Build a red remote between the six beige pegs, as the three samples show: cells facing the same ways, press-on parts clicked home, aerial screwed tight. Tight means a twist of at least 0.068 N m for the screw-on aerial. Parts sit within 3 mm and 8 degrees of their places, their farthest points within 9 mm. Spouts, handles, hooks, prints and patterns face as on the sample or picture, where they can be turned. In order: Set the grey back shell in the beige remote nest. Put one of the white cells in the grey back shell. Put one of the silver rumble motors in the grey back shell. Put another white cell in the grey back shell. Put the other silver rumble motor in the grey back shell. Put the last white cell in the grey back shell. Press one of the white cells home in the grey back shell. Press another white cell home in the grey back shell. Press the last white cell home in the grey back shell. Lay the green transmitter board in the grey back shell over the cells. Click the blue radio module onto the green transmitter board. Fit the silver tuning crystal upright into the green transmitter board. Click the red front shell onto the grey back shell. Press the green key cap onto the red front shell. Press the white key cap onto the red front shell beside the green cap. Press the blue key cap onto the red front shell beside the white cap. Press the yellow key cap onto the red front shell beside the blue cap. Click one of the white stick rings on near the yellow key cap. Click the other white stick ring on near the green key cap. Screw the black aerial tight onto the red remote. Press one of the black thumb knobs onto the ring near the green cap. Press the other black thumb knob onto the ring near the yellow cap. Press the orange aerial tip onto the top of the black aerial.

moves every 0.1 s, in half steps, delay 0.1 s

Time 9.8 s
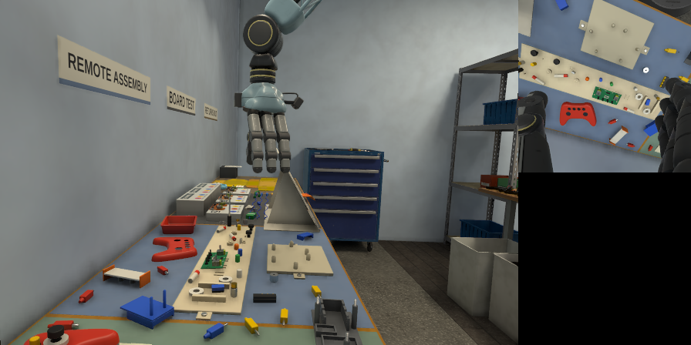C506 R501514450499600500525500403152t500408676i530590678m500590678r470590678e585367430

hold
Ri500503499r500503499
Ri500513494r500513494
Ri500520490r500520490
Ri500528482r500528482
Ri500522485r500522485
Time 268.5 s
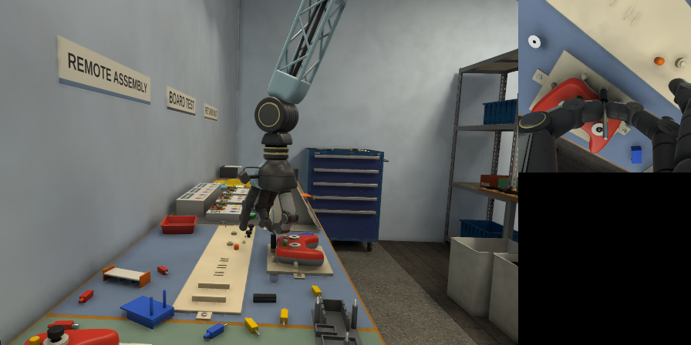C506 R510558450499600500453500588000t500488657i530594676m500509659r470595676e560387422

Rt500499500m500499500r500501500
R500500500m500501500r500501500
R501500498500500500500t500499499
Rm500501499
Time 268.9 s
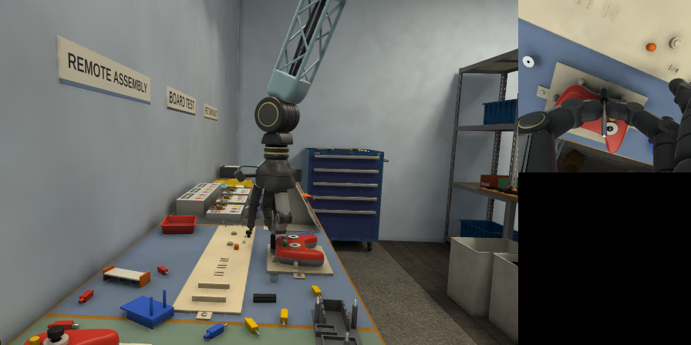C506 R510557450499600500470500595001t500486658i530594676m500510660r470596676e559387420

Rt500498499i500502499m500503499r500502499
Rt500493500i500510495m500507499r500509495
Rt500490500i500516491m500510500r500517490
Rt500492501i500521488m500507501r500517490
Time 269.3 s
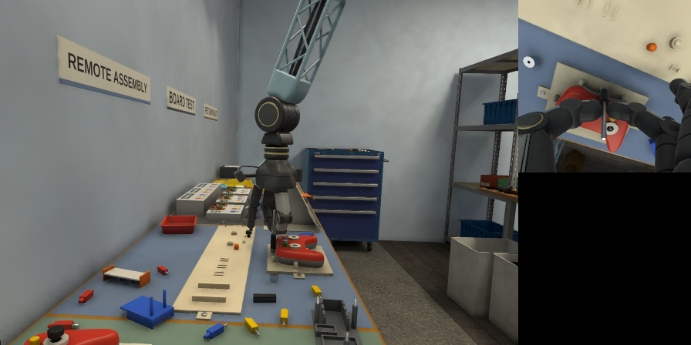C506 R510557450499600500471500596006t500484657i530596675m500514659r470598675e559387420

Rt500497501i500516490m500503501r500516490
Ri500511493r500512491
Ri500509493r500509492
Ri500507494
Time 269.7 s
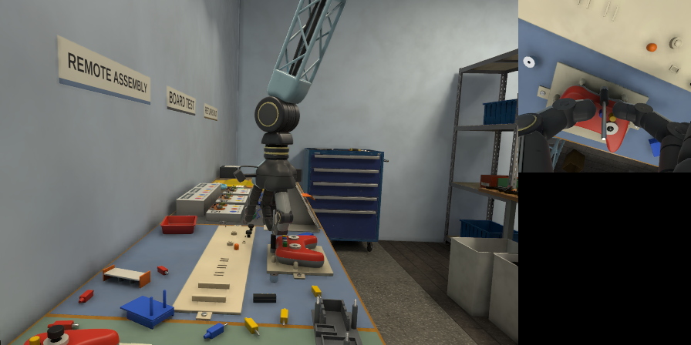C506 R510557450499600500471500596019t500477658i530618662m500520660r470620662e559387420

hold
R500508500r500505496
R500518500
R500524500
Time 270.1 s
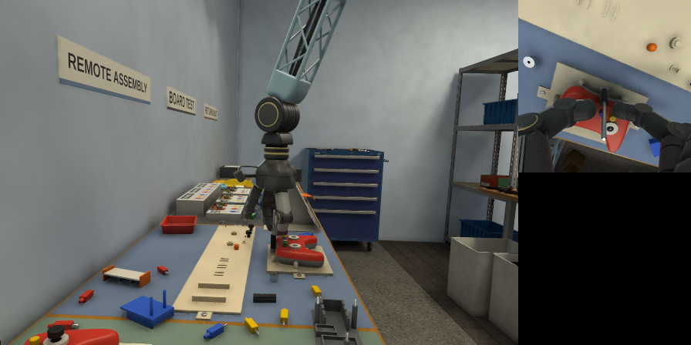C506 R510558450499600500470500596019t500477658i530624657m500520660r470619662e558388420

R500522500i500501500r500504496
hold
R500504500
Rr500504496
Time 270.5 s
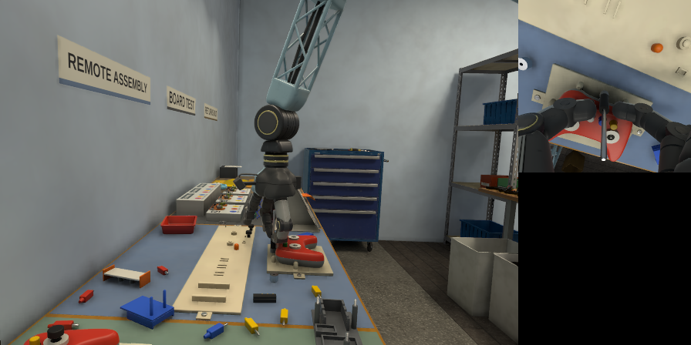C506 R510562450500600500470500596019t500477658i530625656m500520660r470622660e556391421

Rr500503497
Rt500502500m500498500
Rt500505500m500495500
Rm500495500r500504496
Rt500505500m500495500
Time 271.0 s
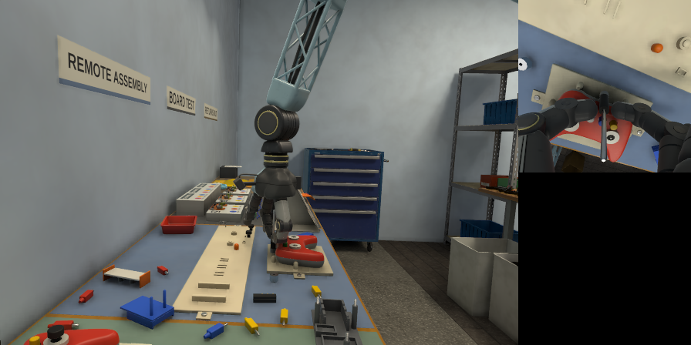C506 R510562450499600500471500596014t500480658i530625657m500517660r470620661e556391421

Rt500501500m500495500
Rt500500499m500497499
Rt500505496i500497503m500490494r500502498
Rt500510494i500493506m500484490r500498501
Rt500511493i500492506m500482488r500495504
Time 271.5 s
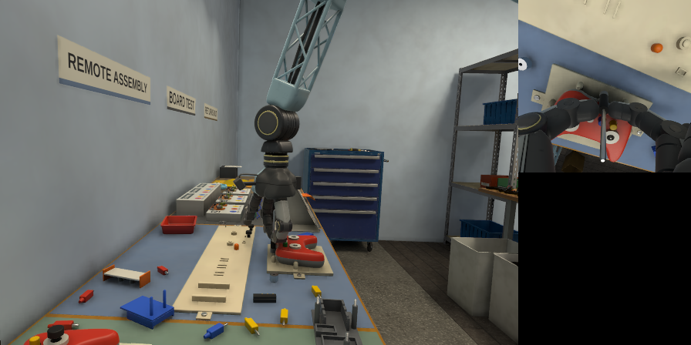C506 R510562450499600500471500596008t500482657i530624658m500513660r470619662e556391421

Rt500512494i500492506m500482490r500494504
R500500500i500492506r500496503
Ri500492505r500497502
Ri500492505
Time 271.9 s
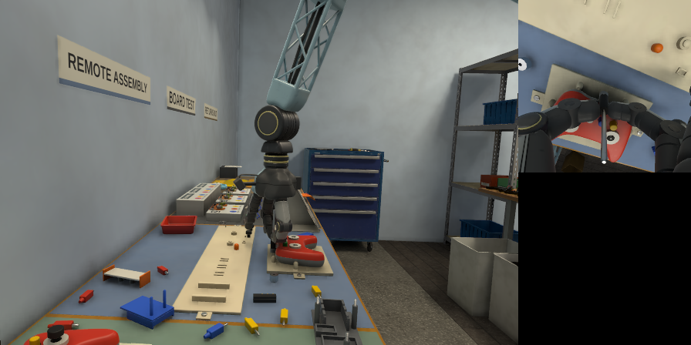C506 R510562450499600500471500596006t500483657i530612667m500513659r470608670e556391421

Ri500492505m500482489
Ri500492505
Ri500492505r500502498
R499500498500504500500i500492504
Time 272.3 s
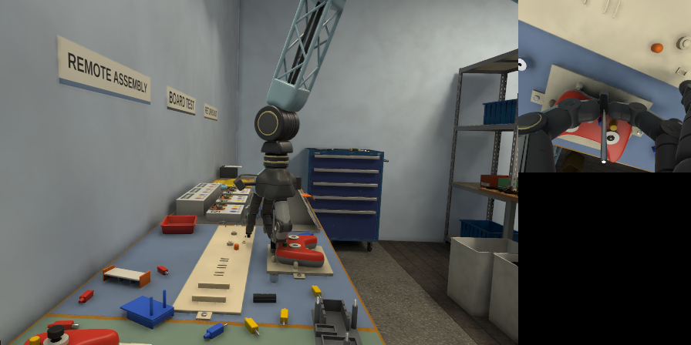C506 R510562450499600500471500596006t500483657i530603673m500513659r470605672e556391421

R497500495501508498500
R497500495501514498500i500496502
R499498498500518500500i500496502
R500498500500520500500
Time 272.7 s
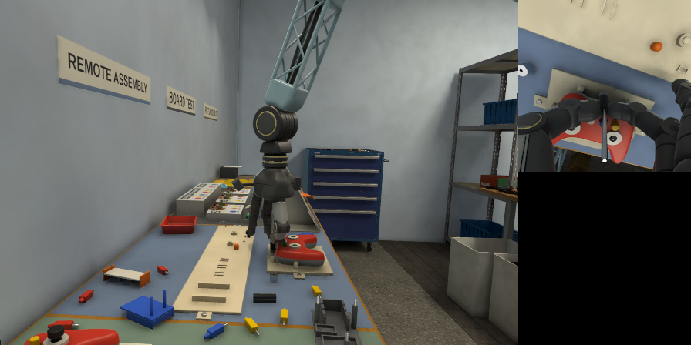C506 R510562449500600500477500597006t500483657i530597675m500513659r470602674e555391419

R500498500500520500500
R499500498500520500500
R501500498500520500500
R502500501500520500500
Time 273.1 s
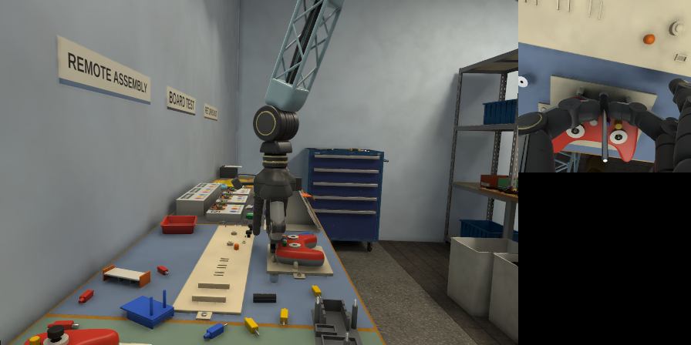C506 R510562449500600500491500600006t500483657i530595677m500513659r470602674e555391417

R500500500500520500500
R500500500500516500500
R501498498500510500500
R501498498500508500500
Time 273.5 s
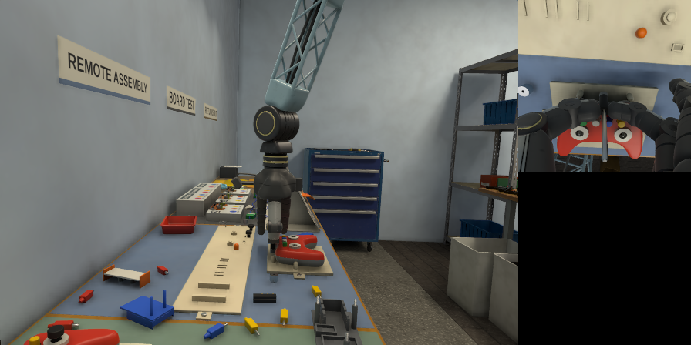C506 R510562449500600500504500600006t500483657i530594677m500513659r470602674e554391415

R500500500500508500500
R500500500500508500500
R500500500500506500500
R500498500498506499500
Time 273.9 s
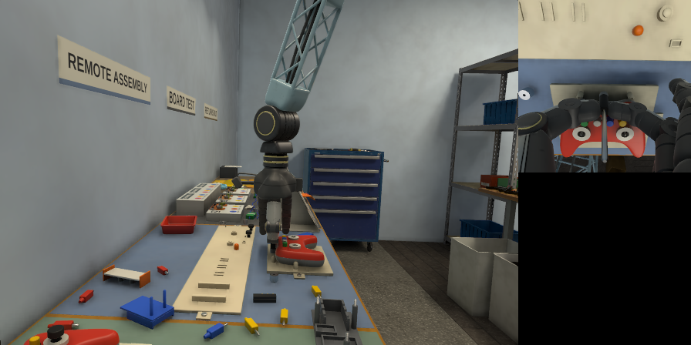C506 R510562449500600501509500600006t500483657i530594677m500513659r470602674e554391415

R500498500498508499500
R500500500500508500500
R499500498500508500500
R500500500500500500500
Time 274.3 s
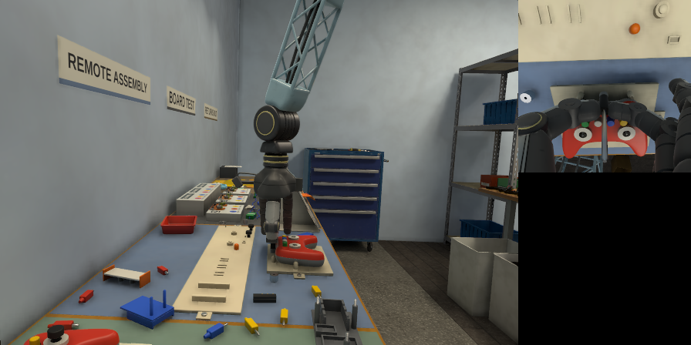C506 R510562449500600500514500599006t500483657i530594677m500513659r470602674e553391415

hold
hold
hold
hold
Rt500510495m500483490r500506497
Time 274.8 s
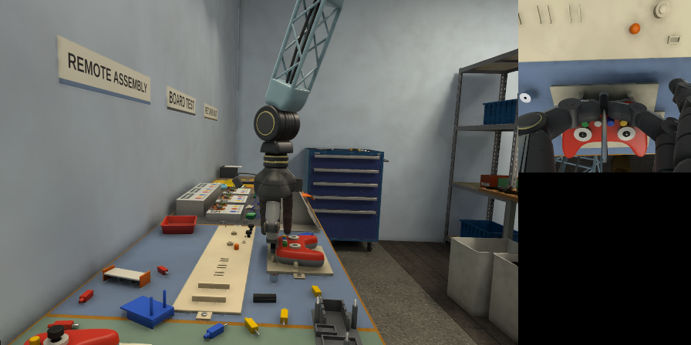C506 R510562449500600500512500599006t500483657i530594677m500513659r470602674e553391415

R501498498t500504498m500492496r500503499
Rt500499500m500499500r500499500
Rm500501500r500497502
R500490500
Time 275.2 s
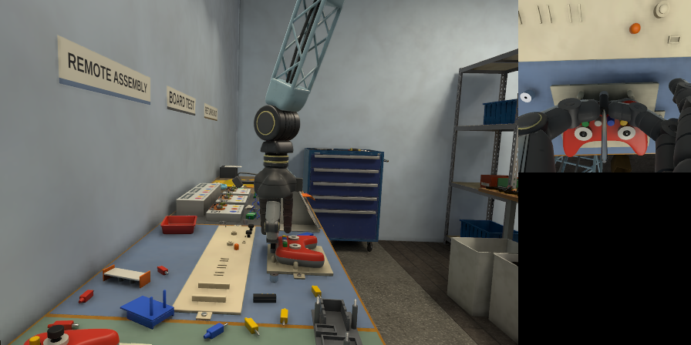C506 R510562449500600500512500599008t500482657i530594677m500514660r470605672e554391415

R500480500t500499499m500500499
R500466500t500498499i500506497m500502499r500506496
R500456500t500495500m500505499r500505497
R500440500t500497500i500515492m500505500r500509494
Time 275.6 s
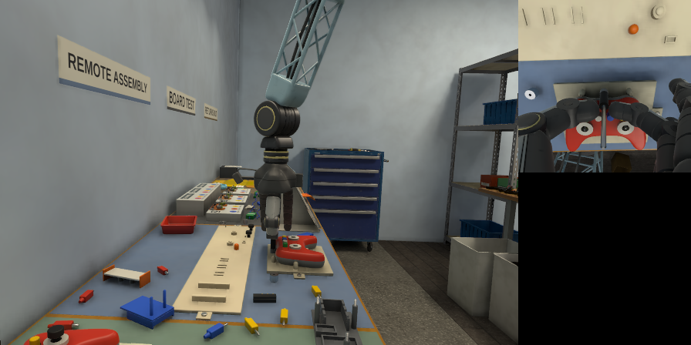C506 R510557449499600500513500599012t500481657i530597676m500516659r470602674e556387413

R499428502t500499501i500516490m500502501r500514490
R492420519500498500500t500498501i500516490m500503501r500511492
R484430539500494500500i500515489r500515488
R475472564501490498500i500511491m500502500r500513490
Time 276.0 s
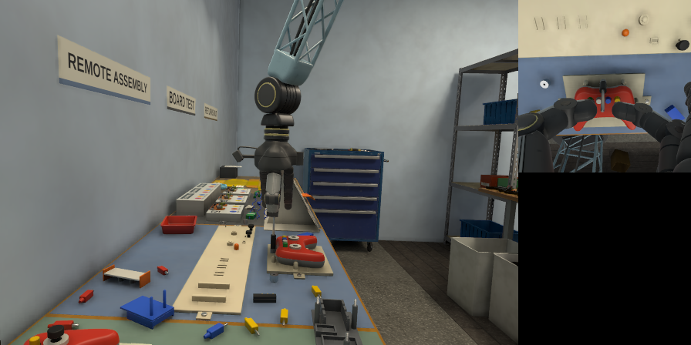C506 R510545450499600500512500599018t500478658i530612667m500520660r470610669e561380410

R468518580501484498500i500507494
R464548587502480499500i500504496r500509493
R464552587502480501500
R465550583504480501500r500503497
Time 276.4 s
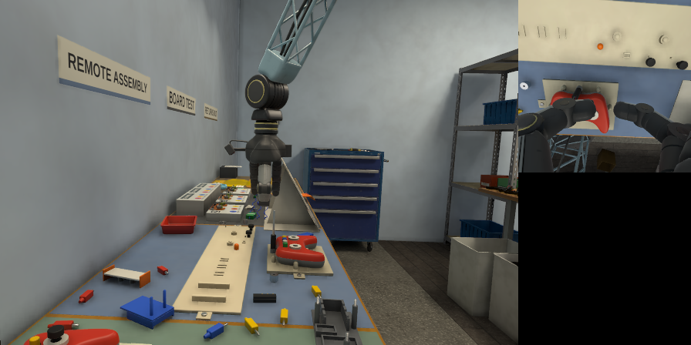C506 R504545466500600501502499600021t500477658i530623658m500521660r470621660e559385418

R465550583504480501500r500502498
R470552574504484501500i500501500
R476552560502488501500
R485546535501492502500
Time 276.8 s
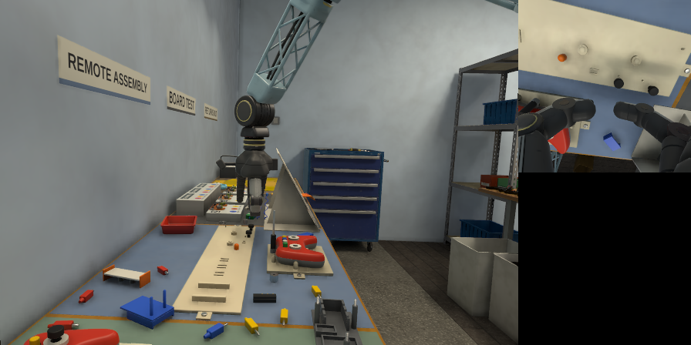C506 R497555482500600503488498599021t500477658i530625657m500521660r470624657e554400429

R493540517
R498524506
hold
hold
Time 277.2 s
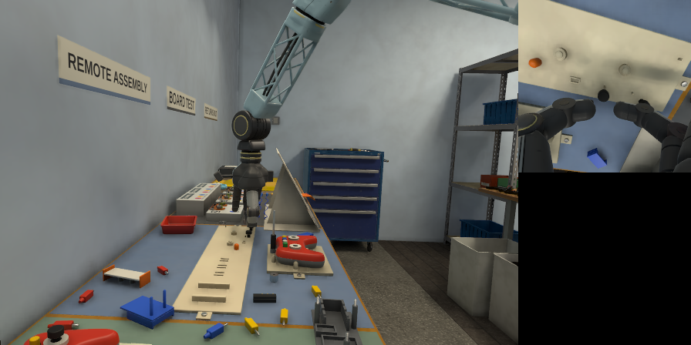C506 R495563487500600503485497599021t500477658i530625657m500522660r470624657e552408434

hold
hold
R499508498
R497518497
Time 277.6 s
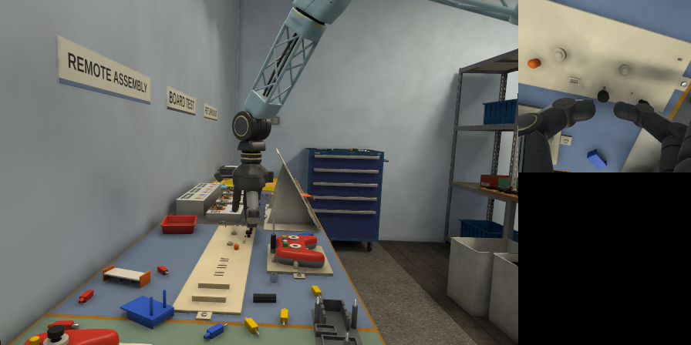C506 R495563487499600503485497599021t500477658i530625657m500522660r470624657e552407434

R497522497
R499520498
R501516498
R501512498
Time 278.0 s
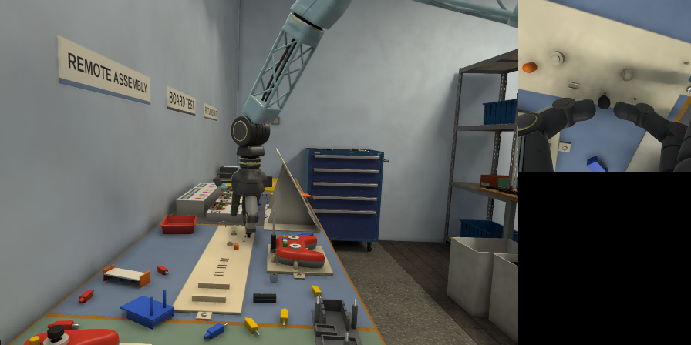C506 R494567487499600503485497599021t500477658i530625657m500522660r470624657e551410434

hold
hold
hold
R500500500
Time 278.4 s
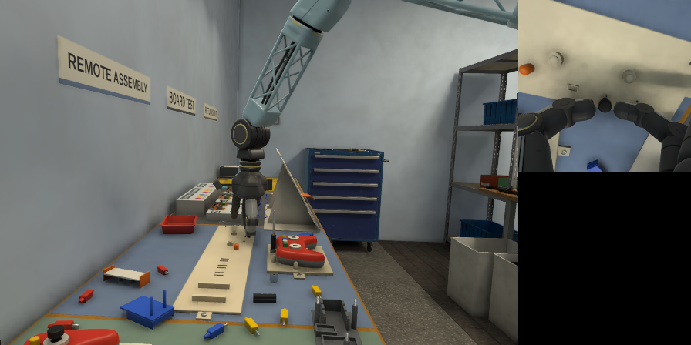C506 R494569487499600503485497599021t500477658i530625657m500521660r470624657e550411434

Rt500502500m500498500
Rt500505500m500495500
hold
Rt500504500m500495500
Rt500504500m500495500
Rm500495500
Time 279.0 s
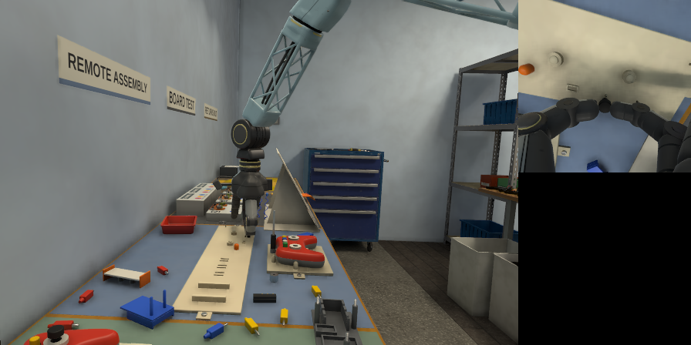C506 R494569487499600503485497599011t500481658i530625657m500516660r470624657e550411434

Rt500504500m500495500
Rt500500498m500497498
Rt500503497i500497503m500493496r500495505
Rt500506495i500492506m500489493r500493506
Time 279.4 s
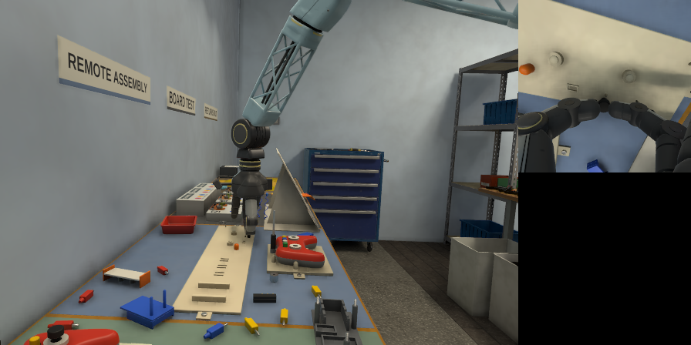C506 R494569487499600503485497599009t500482659i530625657m500514661r470624657e550411434

R500498500i500491508r500493506
R500484500t500508496i500492506m500488494r500492506
R501466498i500492506r500492506
R507444490502496501500i500492506r500492506
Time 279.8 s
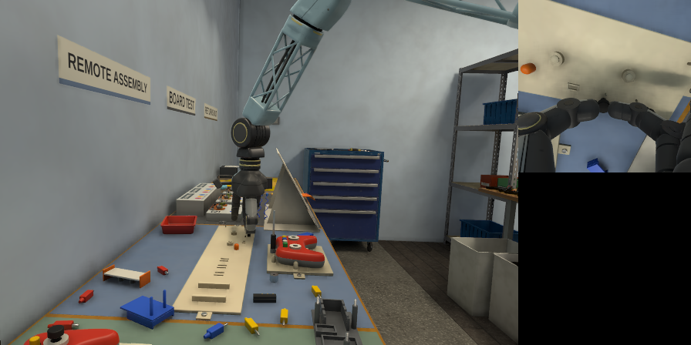C506 R494567487499600503485497599009t500481658i530615665m500514660r470616664e551411434

R515434477501486498500i500492505r500492505
R528434456501464498500i500492505m500488493r500492505
R540442435499442498500r500493504e549418489
R550450421498424499500i500494503r500492504
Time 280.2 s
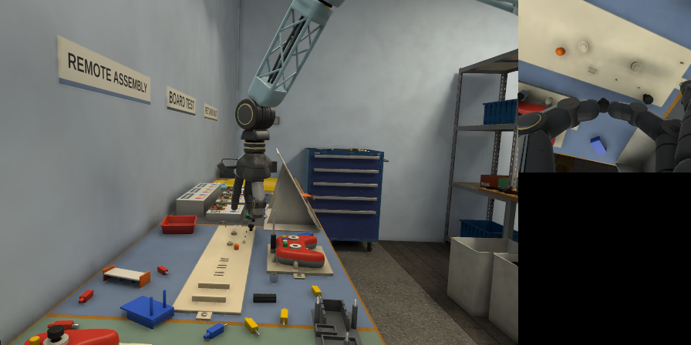C506 R498554480499600504468496595009t500482658i530606671m500514660r470606671e555399430

R552456417498414499500
R550464417499408498500i500495502r500494503
R549466420499408498500i500495502r500494503
R550464421497408497500i500495502
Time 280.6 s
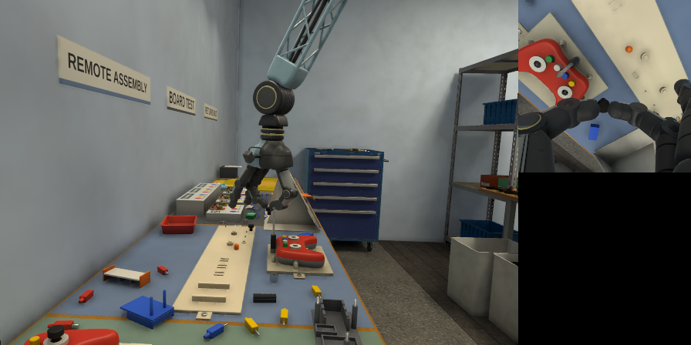C506 R508546464497600503419496559009t500482658i530599674m500514660r470599675e567383429

R553466420497408497500
R552480415499414498500
R549500419499424498500
R535534444499448498500
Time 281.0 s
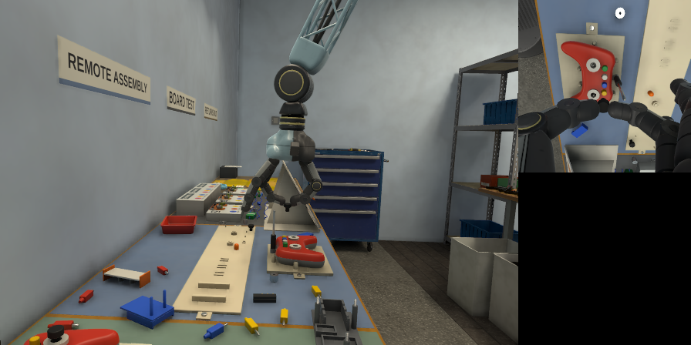C506 R519540447497600501400497499009t500482658i530596676m500514660r470595676e577373428

R518562474498470499500
R504568493
R501552498
R500526500
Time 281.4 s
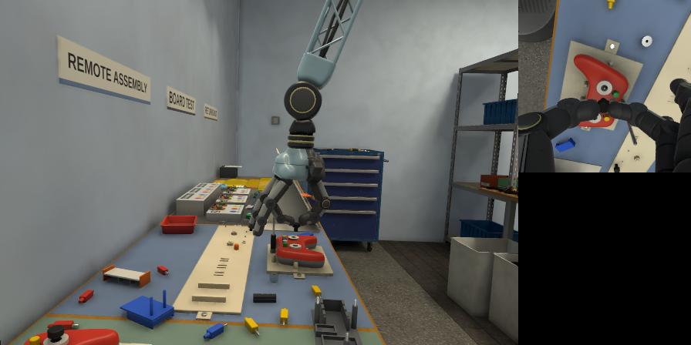C506 R523551441497600500402498479009t500482658i530596676m500514660r470595676e574377430

R500510500500500500500
hold
hold
R500500494
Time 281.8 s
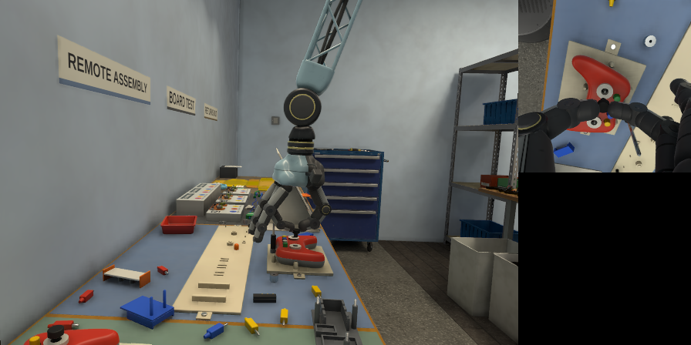C506 R523554441498600500402498479009t500482658i530596676m500514660r470595676e571379431

R500502492
R500508492
R500512494
R499514498
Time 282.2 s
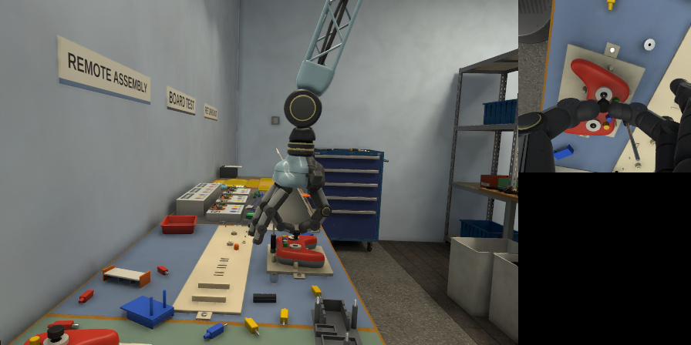C506 R523555440498600500402498479009t500482658i530596676m500514660r470595676e570380430

R500512500
R500508500
R500506500
R500506500
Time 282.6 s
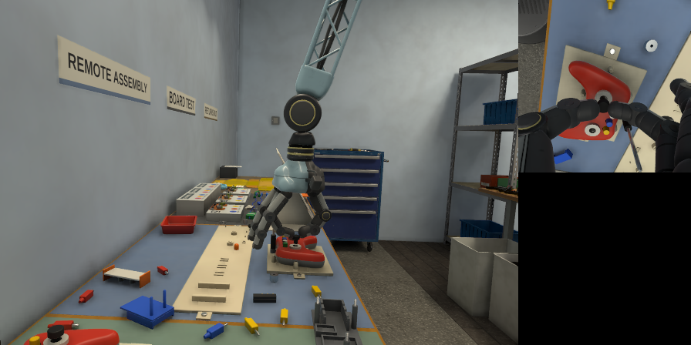C506 R522557440498600500402498480009t500482658i530596676m500514660r470595676e569381430

R502506501
hold
hold
hold
R500504500t500510494m500485491
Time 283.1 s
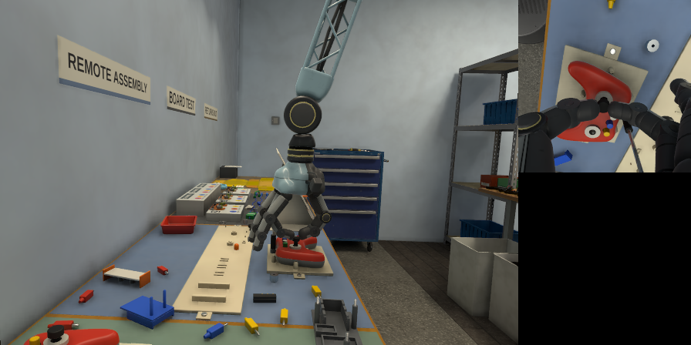C506 R523558440498600500402498480009t500482658i530596676m500514660r470595676e568382430

R500506500i500499501m500484491
R500508500t500511494
R500506500
R501506498
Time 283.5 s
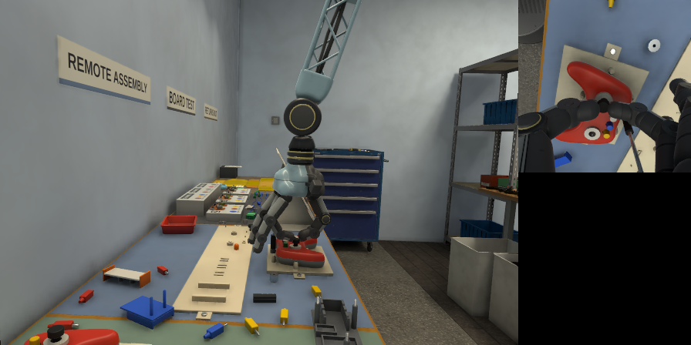C506 R523559440498600500402498480009t500482658i530595676m500514660r470595676e568383430

R501508498
R501510498
R500510500
R500512500
hold
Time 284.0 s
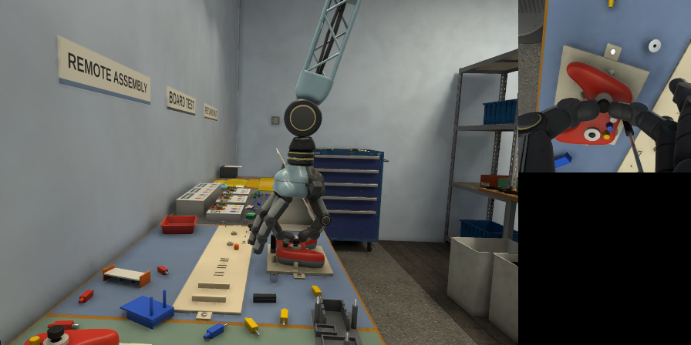C506 R523560440497600500402498480009t500482658i530595677m500515660r470595676e567383430

hold
R500506500t500505498m500491496
R500502500t500500501m500499500
R500498500t500499500m500501500
R501494498
R501486498t500498500m500502500
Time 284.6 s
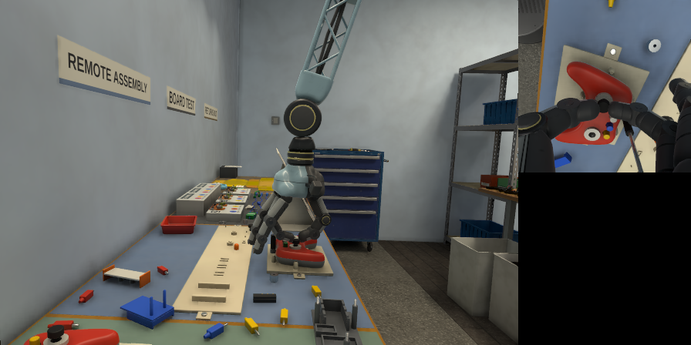C506 R523559440498600500402498480009t500481658i530595677m500514660r470595676e567383430

R500478500i500512493m500502500r500512493
R500466500t500496500i500517491m500505500r500517491
R499456502t500496500i500521487m500506500r500517490
R498438506i500516489r500516489
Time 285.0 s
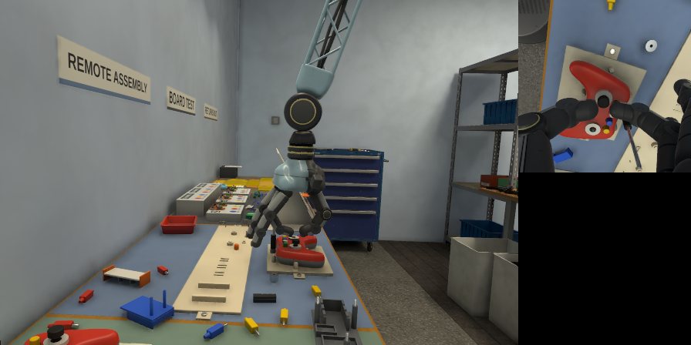C506 R523555439498600500402498479014t500479658i530604672m500517660r470604672e570380430

R494428513i500513490r500513490
R482434539498504499500i500509493m500501500r500511491e548472520
R471454569498510499500i500506495e535494537
R463486589500516500500e511520547
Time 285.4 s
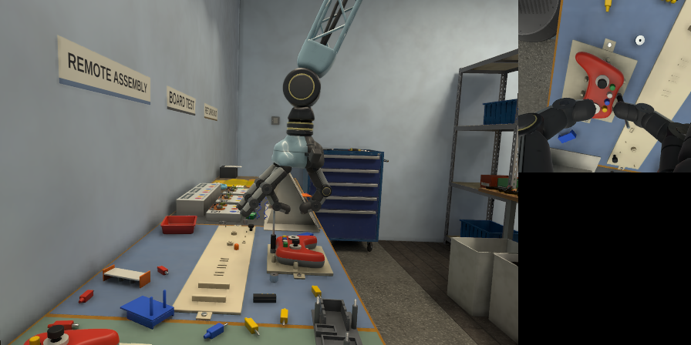C506 R521542443497600500402497480021t500477658i530622659m500522660r470621660e579372430

R460512594500518500500r500502499e492538548
R460528594500520500500e481550549
R460528599499522502500e479552544
R461528597501524502500e479552542
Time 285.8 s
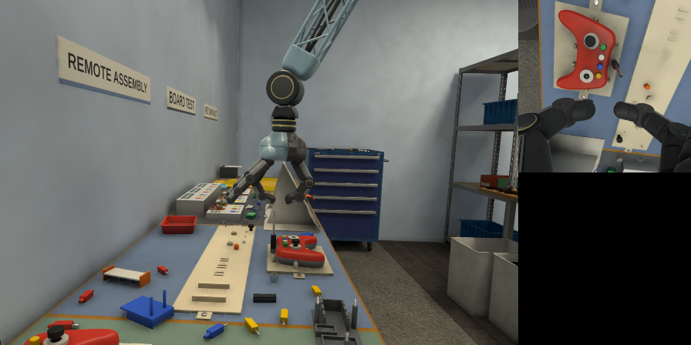C506 R513542462498600500400498493022t500476658i530624657m500522660r470625657e579379440

R462526595501526502500
R461528597502524501500
R461528597502524501500
R460530594501522502500
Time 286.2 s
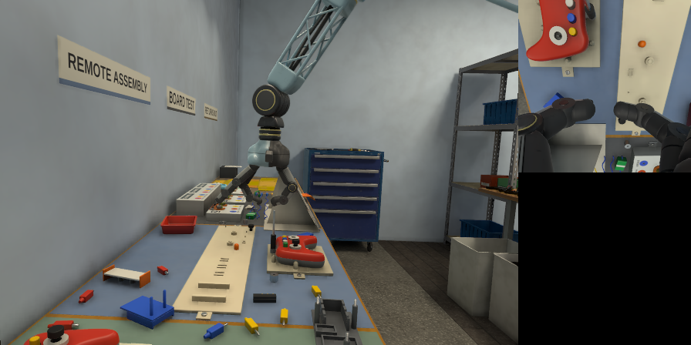C506 R505547482497600500401497510022t500476658i530624657m500522660r470625657e575390449

R463532591501520502500
R469542576501514502500
R475548557502510501500
R487548531
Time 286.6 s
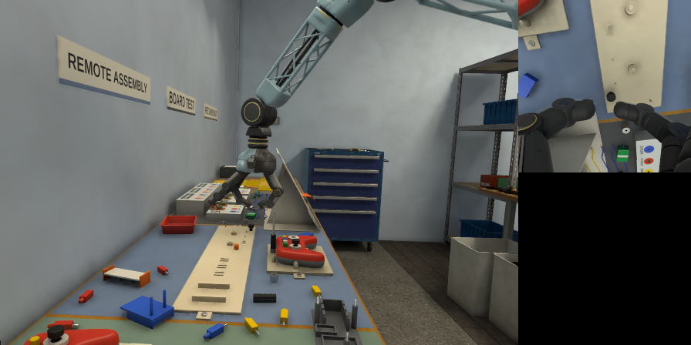C506 R498554500497600500403497524022t500476658i530624657m500522660r470625657e570405456

R495542511
R500526500
hold
hold
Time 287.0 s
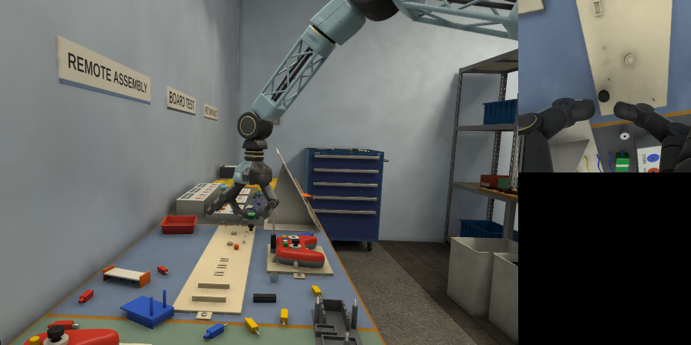C506 R496563504497600501404497526022t500476658i530624657m500522660r470625657e567413459

hold
R500510500
R501518498
R502524499
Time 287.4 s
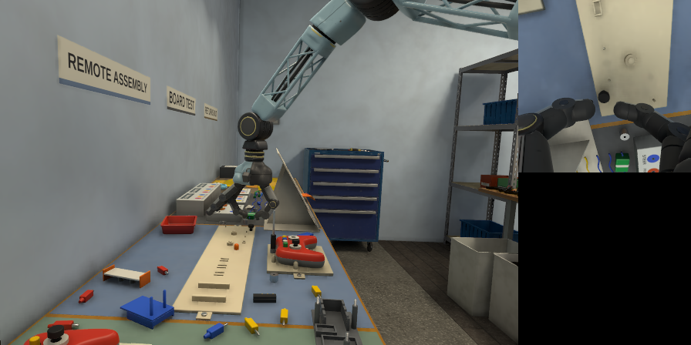C506 R496563504497600501404497526022t500476658i530624657m500522660r470625657e567413459

R501520498
R500516500
R500510500
R502506501
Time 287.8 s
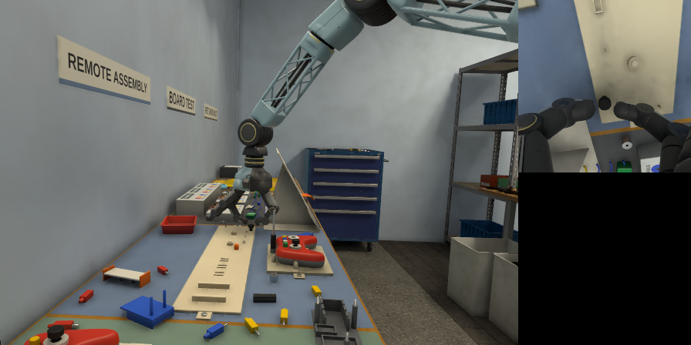C506 R496568504497600501404497526022t500476658i530624657m500522660r470625657e566416459

hold
hold
hold
Rt500504500m500496500
Rt500505500m500495500
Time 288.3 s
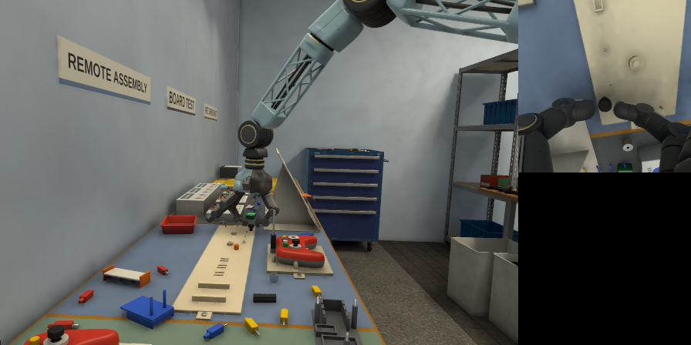C506 R496569504497600501404497526022t500476658i530624657m500522660r470625657e566417460

Rt500505500m500495500
Rt500504500m500495500
Rt500503500m500495500
Rt500504500m500495500
